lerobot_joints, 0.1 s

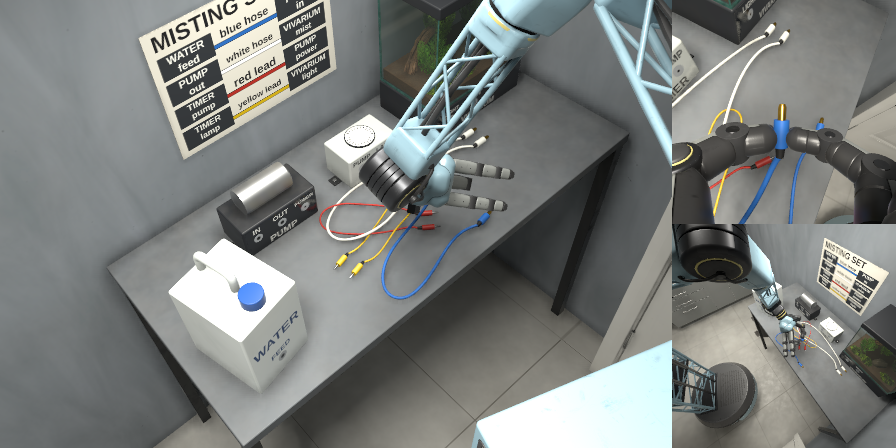R joints 16 73 32 106 59 -69 57, 756 -42 152, 45 -56 -69, -71 -69 9, 7, tips 0 -18 158, 30 126 155, 0 12 160, -30 126 155. Torso joints 785. Camera -18 392 1106, 61 -17 -78, -36 -93 -8
{"j1.pos": 16.0, "j2.pos": 73.0, "j3.pos": 32.4, "j4.pos": 106.2, "j5.pos": 58.8, "j6.pos": -68.7, "j7.pos": 56.8, "grip.pos": 5, "thumb_x.pos": 0.0, "thumb_y.pos": -18.4, "thumb_z.pos": 158.2, "index_x.pos": 30.3, "index_y.pos": 126.5, "index_z.pos": 155.3, "middle_x.pos": 0.0, "middle_y.pos": 11.9, "middle_z.pos": 160.2, "ring_x.pos": -30.3, "ring_y.pos": 126.5, "ring_z.pos": 155.3, "t1.pos": 785.5}

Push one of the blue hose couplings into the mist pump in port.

{"j1.pos": 15.3, "j2.pos": 68.9, "j3.pos": 34.3, "j4.pos": 111.8, "j5.pos": 54.4, "j6.pos": -67.0, "j7.pos": 54.7, "grip.pos": 0, "thumb_x.pos": 0.0, "thumb_y.pos": -11.1, "thumb_z.pos": 154.1, "index_x.pos": 30.3, "index_y.pos": 126.6, "index_z.pos": 155.5, "middle_x.pos": 0.0, "middle_y.pos": 1.2, "middle_z.pos": 154.8, "ring_x.pos": -30.3, "ring_y.pos": 126.6, "ring_z.pos": 155.5, "t1.pos": 780.4}
